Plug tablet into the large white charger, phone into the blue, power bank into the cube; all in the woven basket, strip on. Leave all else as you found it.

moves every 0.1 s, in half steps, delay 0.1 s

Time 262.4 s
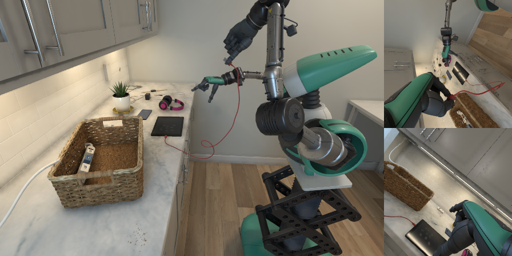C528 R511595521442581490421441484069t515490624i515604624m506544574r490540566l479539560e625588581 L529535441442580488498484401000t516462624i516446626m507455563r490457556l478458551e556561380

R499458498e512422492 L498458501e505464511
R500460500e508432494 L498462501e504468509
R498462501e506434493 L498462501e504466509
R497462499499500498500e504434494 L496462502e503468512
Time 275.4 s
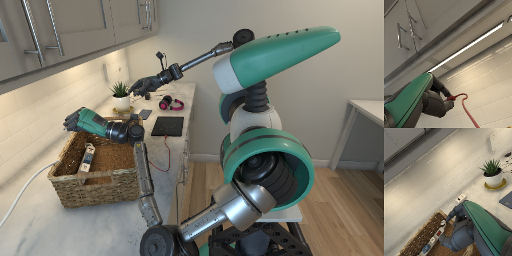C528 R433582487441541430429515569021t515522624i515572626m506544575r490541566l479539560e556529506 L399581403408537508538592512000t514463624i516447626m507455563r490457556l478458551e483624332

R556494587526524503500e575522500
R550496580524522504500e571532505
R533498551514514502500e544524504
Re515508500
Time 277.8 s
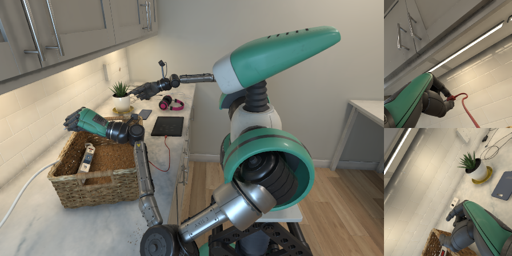C528 R422590505429511430438538569021t515522624i515572626m506544575r490541566l479539560e558574527 L399581403408537507538592512000t514463624i516447626m507455563r490457556l478458551e483624332

R424512383479470497500e397550497
R430502367482466499500e397536486
R438488357487464501500e392520477
R450486354493464499500e398510470
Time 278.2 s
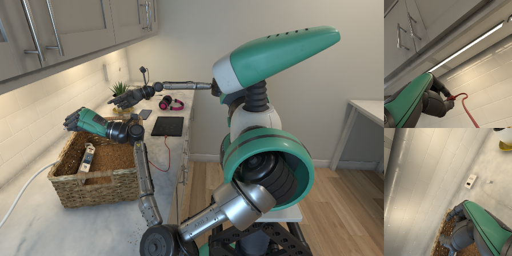C528 R405591474451499413423548543021t515522624i515572626m506544575r490541566l479539560e531586525 L399581403408537507538592512000t514463624i516447626m507455563r490457556l478458551e483624332

R459478356496466500500e404500465
R470474364498468501500e414490463
R481476374501470502500e425486462
R489474391503474503500e439482464
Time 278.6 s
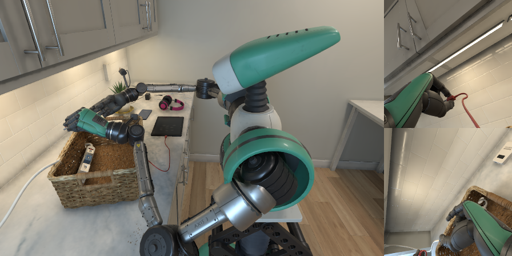C528 R399586444473497404415548522021t515522624i515572626m506544575r490541566l479539560e512585517 L398581403408537507538592512000t514463624i516447626m507455563r490457556l478458551e483624332

R495478408504478505500e452480467
R499480428503484503500e463482473
R502486448503488501500e476486481
R502494471501492502500e486492489
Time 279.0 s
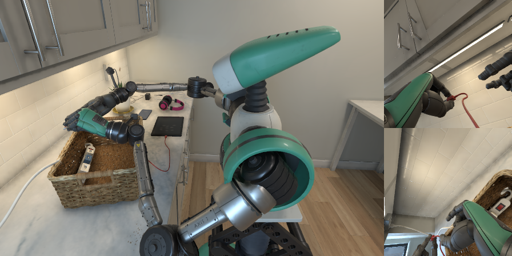C528 R399582428486500401412546512021t515522624i515572626m506544575r490541566l479539560e503581511 L399581403408537507538592512000t514463624i516447626m507455563r490457556l478458551e483624332

R500496487e493496494
R501498497500500500500e500500500
Lt507476490i505523489
R501500502
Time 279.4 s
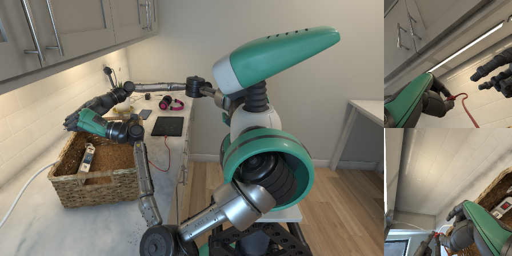C528 R399582426488500401412546511021t515522624i515572626m506544575r490541566l479539560e503580510 L399581403408537507538592512000t515463624i516447626m507455563r490457556l478458551e483624332

R500500500
R501506484495504503500
R505510463487508506500
R505514454485510509500
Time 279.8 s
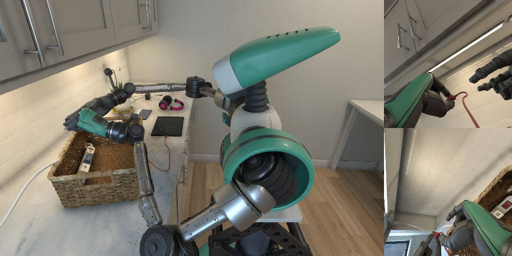C528 R399583423485495401411544511021t515522624i515572626m506544575r490541566l479539560e502581510 L399581403408537507538592512000t516464624i516447626m507455563r490457556l478458551e483624332

R505510454485508509500
R502506457489506505500
R498500461
R495496465
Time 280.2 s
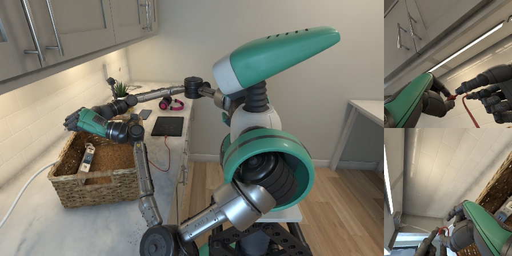C528 R400584414481487403410541512021t515522624i515572626m506544575r490541566l479539560e499579507 L399581403408537507538592512000t516464624i516447626m507455563r490457556l478458551e483624332

R496500469500500500500
R498500477
R500502485
R500500491
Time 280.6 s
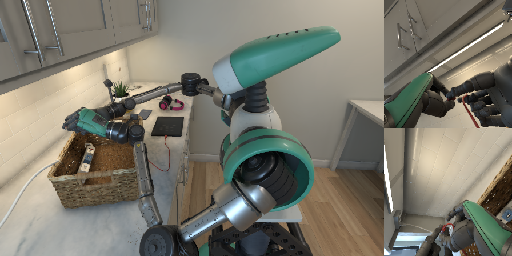C528 R399584409481487403410541512021t515522624i515572626m506544575r490541566l479539560e497575505 L399581403408537507538592512000t516464624i516447626m507455563r490457556l478458551e483624332

R499500494
hold
hold
Lt504476490
hold
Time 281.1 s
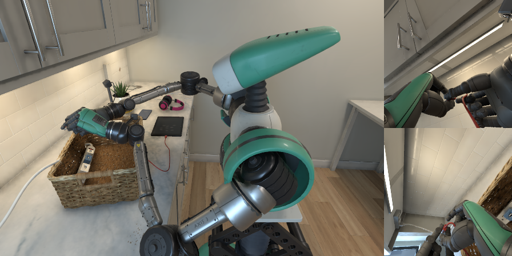C528 R399584408481487403410541512021t515522624i515572626m506544575r490541566l479539560e496574504 L399581403408537507538592512000t516464624i516447626m507455563r490457556l478458551e483624332

Rt500501500i499498500
Rt500504500i499494500
Ri500494500
Rt500504500i500493499
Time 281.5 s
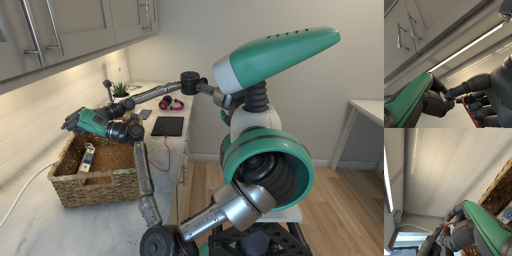C528 R399584408481487403410541512017t515524624i515569626m506543575r490541566l479539560e496574504 L399581403408537507538592512000t515464624i516447626m507455563r490457556l478458551e483624332

Rt500504500i501493499
Ri500494500
Rt500504500
Rt500504500i500496500
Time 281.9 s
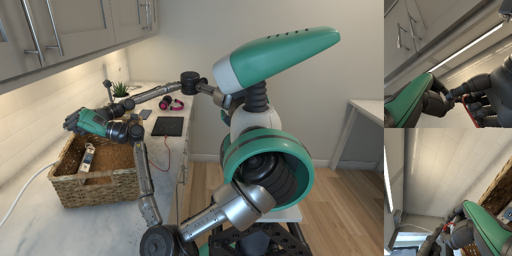C528 R399584408481487403410541512009t515528624i515561625m506543575r490541566l479539560e496574504 L399581403408537507538592512000t515464624i516447626m507455563r490457556l478458551e483624332

Rt500504500i501494500
Rt500499500
Rt500502499i500498499
Rt501511497i502491496m500500498r500500499l500500499
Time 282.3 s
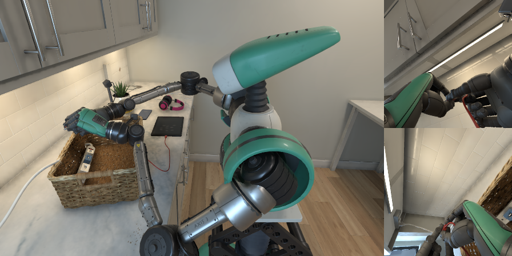C528 R399584408481487403410541512006t515529625i516558626m506543575r490541566l479539560e496574504 L399581403408537507538592512000t515464624i516447626m507455563r490457556l478458551e483624332

Rt502521494i503484493m500500497r500500497l500500497
Rt502524492i504480491
Ri503480491m500500497r500500497
Ri504479491m500500497r500500497l501500498
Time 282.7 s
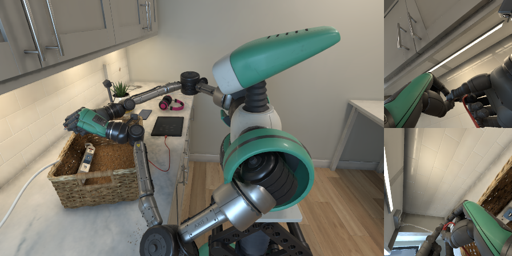C528 R399584408481487403410541512003t515532624i516557625m506544572r490540563l479539557e496574504 L398581403408537507538592512000t515464624i516447626m507455563r490457556l478458551e483624332

Rm500500497l501500498
Rm500500497r500500497l500500498
Rt503522492m500500497r500500497l500500498
hold
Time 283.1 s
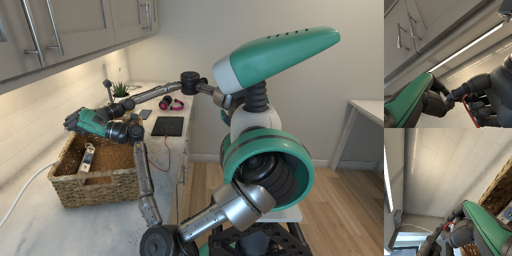C528 R399584408481487403410541512003t515532624i516556625m506544568r490540560l479539555e496574504 L399581403408537507538592512000t516464624i516447626m507455563r490457556l478458551e483624332

Rt502523492i504478491m500500497r500501497l500501498
hold
hold
Rt503524492i504477490m500501497r499501499l500501499
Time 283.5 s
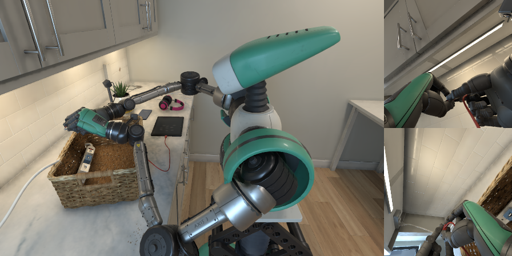C528 R399584408481487403410541512003t515532624i517556626m506544565r491541557l479540552e496574504 L399581403408537507538592512000t516464624i516447626m507455563r490457556l478458551e483624332

hold
hold
Rt503525491r500501499l500501499
Lt503479492i503519492
Lt501491497i501508497
